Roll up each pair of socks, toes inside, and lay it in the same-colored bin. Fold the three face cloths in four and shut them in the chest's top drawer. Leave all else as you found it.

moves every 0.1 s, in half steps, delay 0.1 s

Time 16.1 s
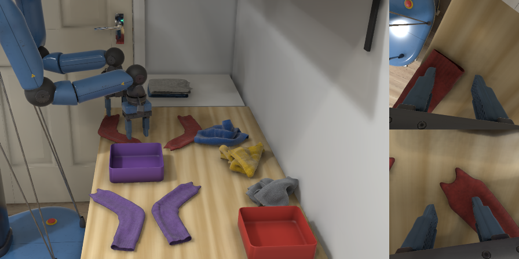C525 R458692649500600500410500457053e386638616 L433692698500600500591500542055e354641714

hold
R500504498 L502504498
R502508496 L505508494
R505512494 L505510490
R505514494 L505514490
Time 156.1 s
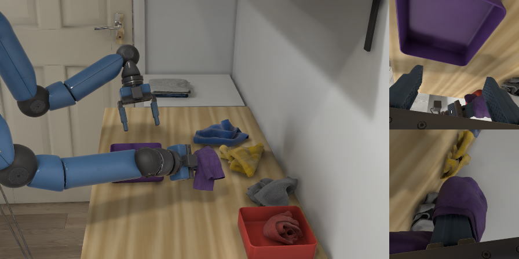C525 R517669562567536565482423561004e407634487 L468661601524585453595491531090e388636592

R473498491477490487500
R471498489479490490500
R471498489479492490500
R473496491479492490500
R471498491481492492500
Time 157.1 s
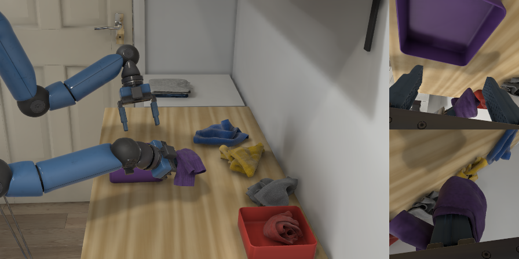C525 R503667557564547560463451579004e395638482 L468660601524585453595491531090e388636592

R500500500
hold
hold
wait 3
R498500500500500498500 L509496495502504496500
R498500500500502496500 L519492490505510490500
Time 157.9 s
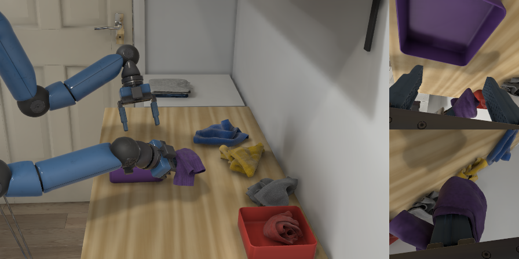C525 R503667557564547560463451579004e395638482 L468660601524585453595490530090e388636592

R496500498503502494500 L528486483509516487500
R496498498503502494500 L535482478512520483500
R496498498503502494500 L537482476514520481500
R496498498503502492500 L537484474514520481503
R496500498503502492500 L535484474512522483500
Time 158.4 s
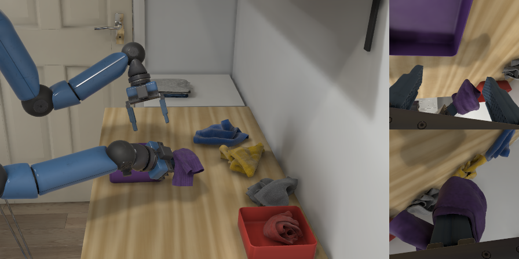C525 R502667557568543560462451578004e393639481 L477657595529586458596474512090e392635591

R496500500505502494500 L533486473512522483500
R496498500505502494500 L533488473512520481500
R496498498503502494500 L531490471512520481503
R494500497503502492500 L529492471514522481500
R496498498503504492500 L527494471514522483500
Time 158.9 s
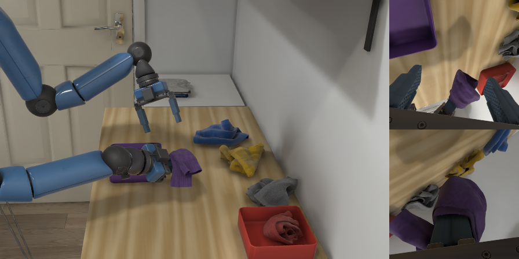C525 R501667556571536560461450577004e391639480 L486653588535586462590458488094e395634588

R496498498503504494500 L524498468511524487500
R496500500503502494500 L522500468511524489500
R496500500503502494500 L520500468511526493500
R496498498503502494500 L520500468511528495500
R496498498503502494500 L520500468511528495500
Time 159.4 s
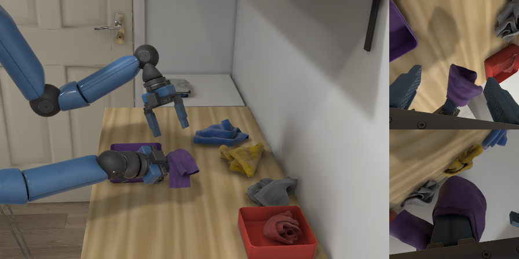C525 R500667556575530559460450577004e388640479 L493653578534587463578452460094e401632585

R496498498503502494500 L518500466511528495500
R496498498505502492500 L516502464510528497500
R496500498505502492500 L514502463511528495500
R496500500503502494500 L514504463511528495500
R494500499503502494500 L514506465510526497500
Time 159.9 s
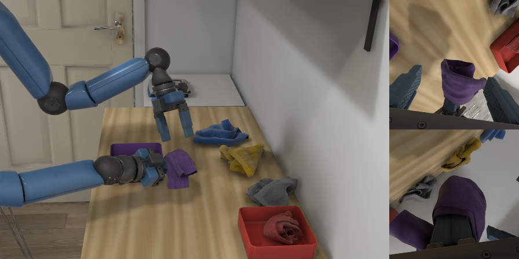C525 R499667555578524558459449576004e387640478 L497654569528589464563454437094e406630583

R494498497503502494500 L509504471508522497500
R496498498503502494500 L504504478506516497500
R496498500 L503502490504508498500
R496498502500500496500
hold
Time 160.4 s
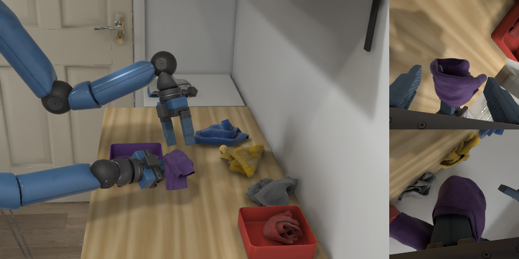C525 R498667555580519557458449575004e386640478 L500655563524591465552458426094e410628580

R500500500
hold
hold
hold
hold
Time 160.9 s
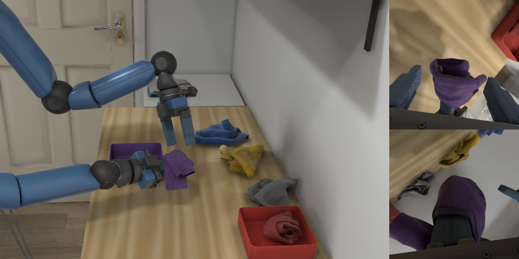C525 R498667555580518557458450575004e386640478 L500655563524591465552458426094e410628580

L498498500
hold
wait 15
L500508496
L503520492
L507532489
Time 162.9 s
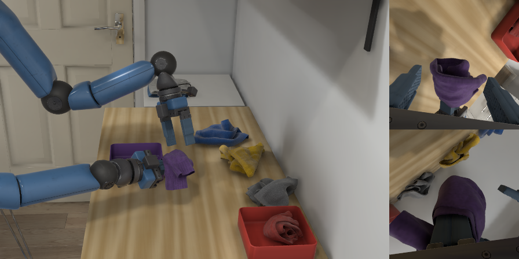C525 R498667555580518557457450575004e386640478 L500656563524591465552458426094e410628579

L510538485
L510542485
L510542485
L510542485
L510540485
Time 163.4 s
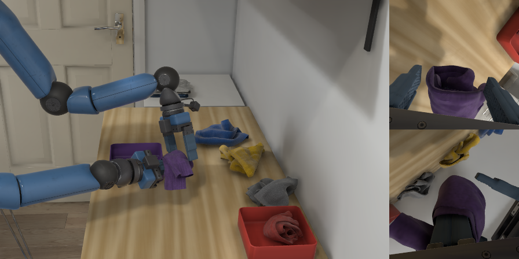C525 R498667555580518557458450575004e386640478 L502666559524591465552458426094e409628578

L509532487
L507522491
L502510496
L498502498
hold
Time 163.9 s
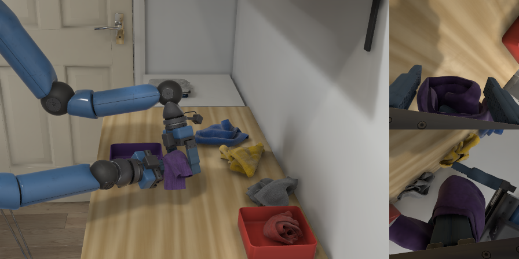C525 R498667555580518557457450575004e386640478 L504674556524591465552458426094e410628577

hold
hold
L500500500500498500495
hold
hold
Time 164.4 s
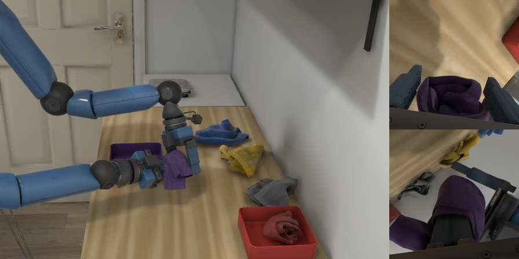C525 R498667555580518557457450575004e386640478 L504674556524591466553458426094e410628577

hold
L500498500500500500495
hold
L500500500500500500495
hold
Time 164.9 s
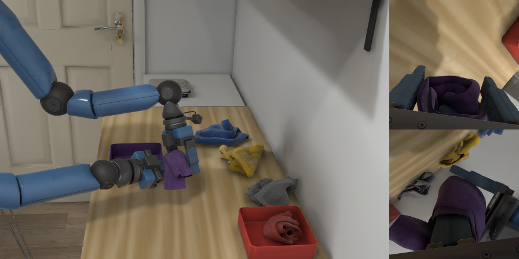C525 R498667555580518557457450575004e386640478 L504674556524591466553458426079e410628577

L500500500500500500495
hold
hold
hold
L498498500500500500495
hold
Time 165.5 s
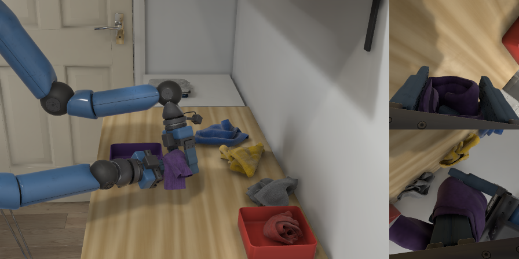C525 R498667555580518557457450575004e386640478 L504674556524591466553458426069e410628577

L500500500500500500495
hold
L500500500500500500495
hold
L498498500500500500495
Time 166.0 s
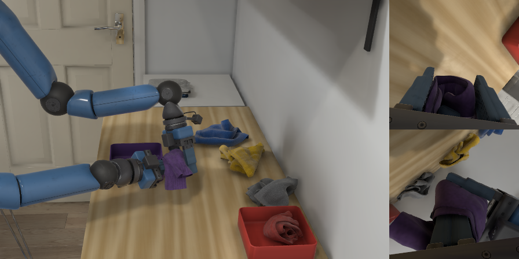C525 R498667555580518558457450575004e386640478 L504674556524591466553458426059e410628577

hold
hold
hold
L500500502500502500495
hold
L500500500500500500495
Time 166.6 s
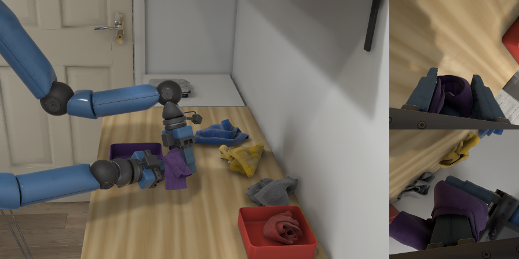C525 R498667555580518558457450575004e386640478 L504674556524591465552458426050e410628577

hold
L498500500500500500495
hold
L498500502
hold
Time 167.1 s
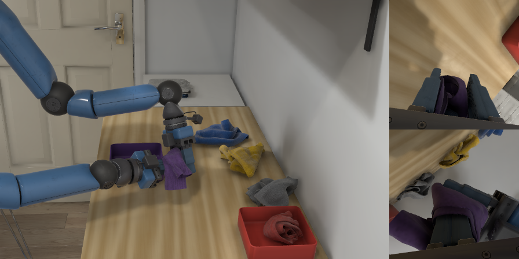C525 R498667555579519558457450575004e386640478 L504674556524591465553458426040e410628577

L498500502500500500495
hold
L498500502500500500495
hold
L498502502500500500495
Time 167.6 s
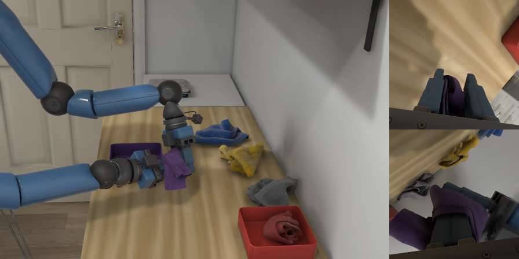C525 R497667555579519558457450575004e386640478 L504674556524591465553458426032e410628577

hold
L496502502500502500496
hold
L496502502500500500495
hold
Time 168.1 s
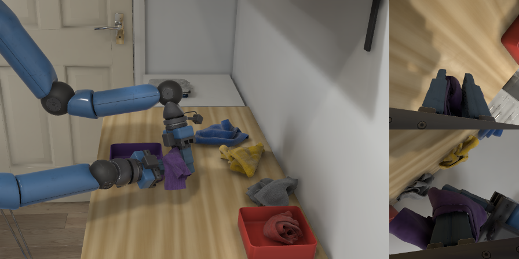C525 R497667555579519558457450575004e385640477 L504674556524591465552458426026e411628577

L496502502500500500495
hold
L496502502500502500495
hold
L496502502500500500495
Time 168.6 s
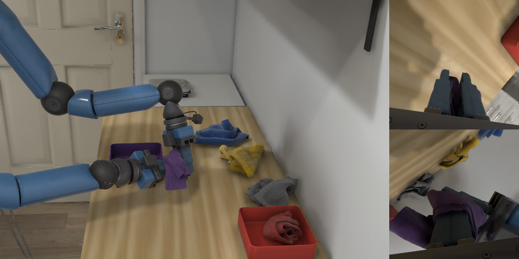C525 R497667555579519558457450575004e385640477 L505674556524591465552458426017e411628577

hold
hold
L494502501500502500495
hold
L494502501500500500504
hold
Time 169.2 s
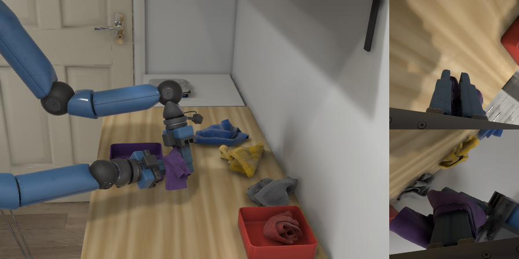C525 R497667555579519558457450575004e385640477 L505674556525591465553458426014e410628577

hold
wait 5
R506496497502504500510
R505496494502504500508
R503496494
R501498494 L498500500500502500504
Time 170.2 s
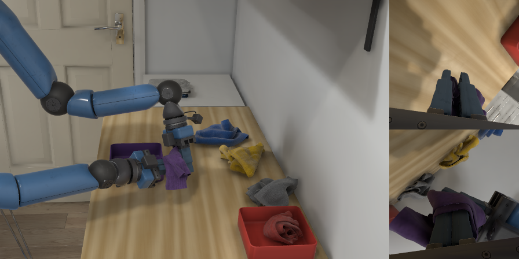C525 R497667555580519557458449575014e385640477 L504674556525591466553458426012e410628577

hold
hold
hold
hold
hold
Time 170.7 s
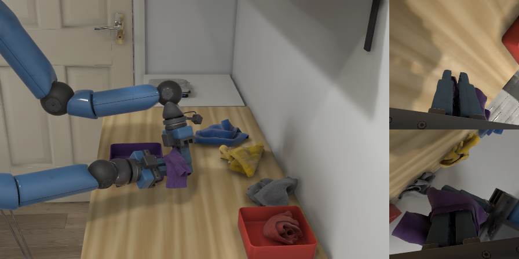C525 R497667554580518557458449575012e385640477 L504674556524591465552458426011e410628577

hold
R496498496502500500500
R493498493
R487496491504500502500
R483496488504500504500
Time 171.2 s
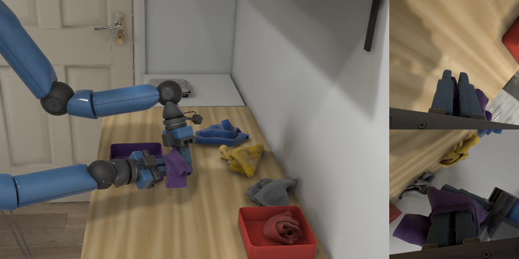C525 R496667554580518557458449575012e384640476 L504674556524591465552458426011e410628577

R483496486504500504500
R483496488504500504500
R483494490
R483496490502500502500
R485498488
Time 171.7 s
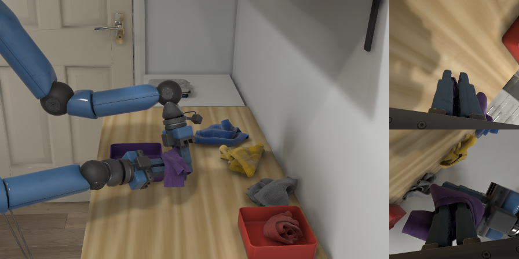C525 R491665550579519558460444573012e378641473 L504674556524591465552458426011e410628577

R485496488502500502500
R485496490
R485496490500498502500
R485496490500498504500
R485496490
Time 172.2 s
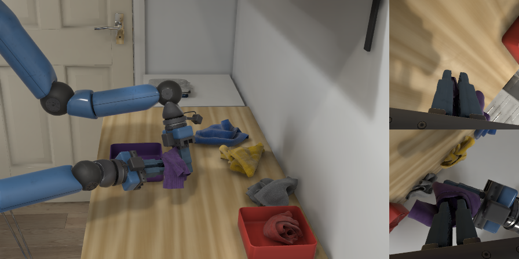C525 R488665547578521559461443572012e375641470 L504674556524591465552458426011e410628577

R487496491502500502500
R487496491502500502500
R487498491
R487496491500500502500
R487496491502500504500
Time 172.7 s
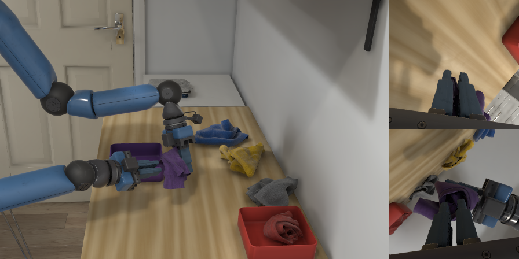C525 R484664545578522559462442572012e371641468 L504674556524591465552458426011e410628577

R487498491
R491496493500498502500
R494498495
R496498498
hold
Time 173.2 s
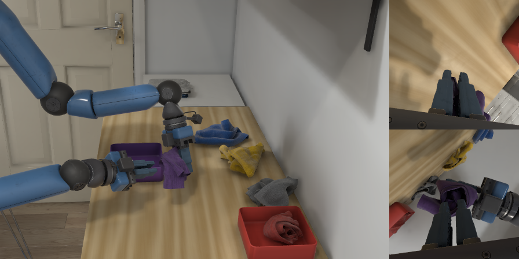C525 R481663542577524560463441571012e368641466 L504674556524591465552458426011e410628577

hold
hold
R499498492515506506540 L493496509504500500500
R498494480531512513540 L486492519508500501500
R499490468546518519540 L479486530514502502500
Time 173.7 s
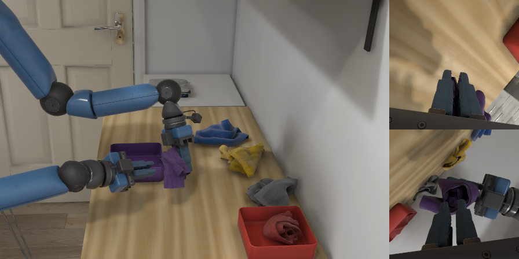C525 R481663540578521559469431566021e366641465 L503673558524592468552460425011e409629577

R500486460560522525540 L474482537518502502500
R499486458563522527540 L474484539518502502500
R498486460564522525540 L474488539520502502500
R500488464566522525500 L473488541520502502500
R501490468563520527500 L474492539520502504500
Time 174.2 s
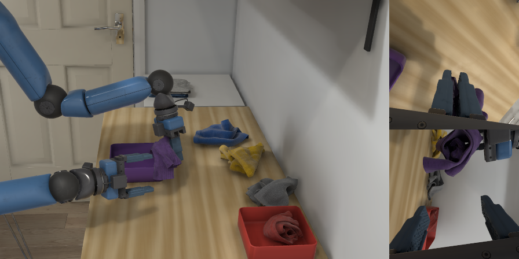C525 R481659529586508550500401516089e361640463 L495669569522596484551474418011e404631578

R503492474556518524500 L476496536517502506500
R502494480550516521500 L481498530515502506500
R502494484550516521500 L481500530515500506500
R502492482556516524500 L476502534517500510500
R502492480563516527500 L474502539517500512500
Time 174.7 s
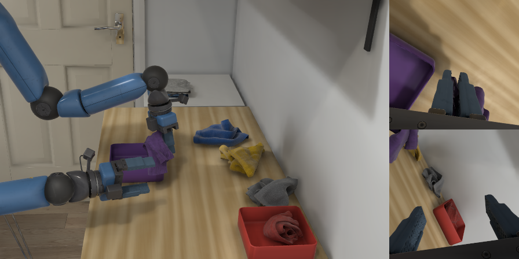C525 R481658524591505540519407468089e359639462 L490669577518598498551489415011e403632578

R504490480567516529500 L474502539519500512500
R504492482565516529500 L474504539519500512500
R504492484565516529500 L474504539519500512500
R504492484567516529500 L474504539519500512500
R503494486565516529500 L474506537519500512500
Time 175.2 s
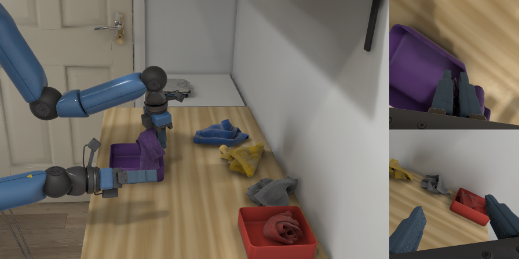C525 R482655519595509530531453417089e359639461 L482670588506599515552509415011e402632578

R503496488563516529500 L476506538519500510500
R503496490561514529500 L476504536521500510500
R503496492559514527500 L476504536519500512500
R503496494557516528500 L476506534519500512500
R502498498555514528500 L478506534519500512500
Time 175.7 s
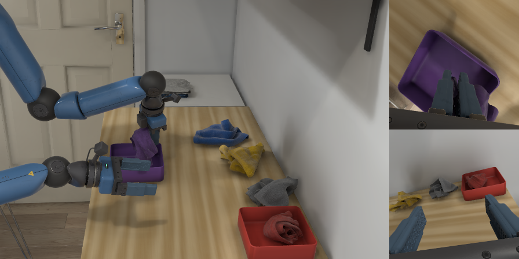C525 R483654516595519524521517404089e359639461 L476672599496595532550530418011e400633578

R500498500553514528500 L481506530519500514500
R498500500551514530500 L481508528516498516500
R498500500549512529500 L479510528514498516500
R498500502547512529500 L479512528514500516500
R496498504545514529500 L481514526516500516500
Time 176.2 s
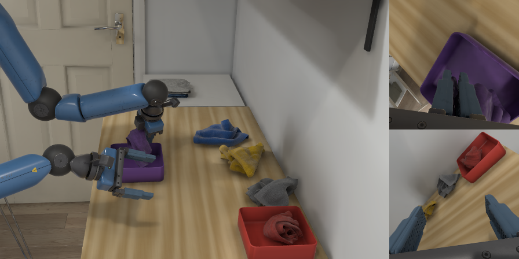C525 R483654516591534526498565424089e360640462 L470674607483587546545549425011e401633578

R494500503545512531500 L483516524516498516500
R494502503545512531500 L484518522514498516500
R494500503543512531500 L486516521512500515500
R493500505539510532500 L488514515511500511500
R493500507539508532500 L491508509507500507500
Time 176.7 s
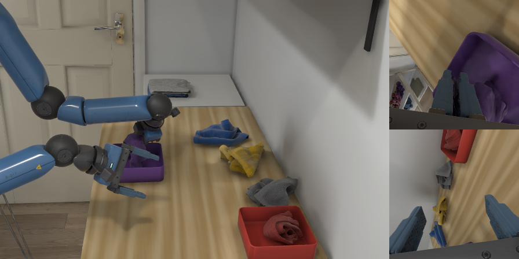C525 R481655517582547533467585459089e362640464 L466679613470577557537564433011e403632578

R491502509537508532500 L495502506504500504500
R489502509535508534500
R491502511533506534500 L500500500
R489504511531504533500
R489504513529502533500
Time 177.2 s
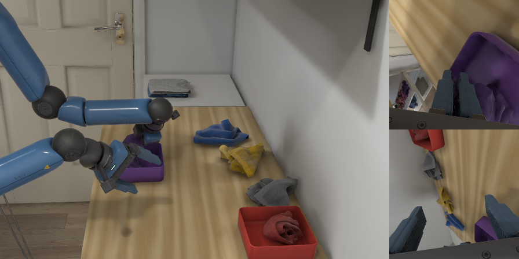C525 R478655520566559547436577493089e367641467 L465680614468574559535567434011e404632578

R488504515524502535500
R486504517522500537500
R488504517521498532500
R491504513515498526500
R493502509508498517500
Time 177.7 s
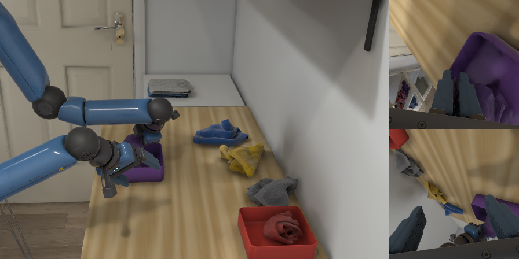C525 R475657524546565560416553507089e374641470 L465680614468574559535567434011e404632578

R495500506
hold
R500500500500500500500
hold
hold
hold
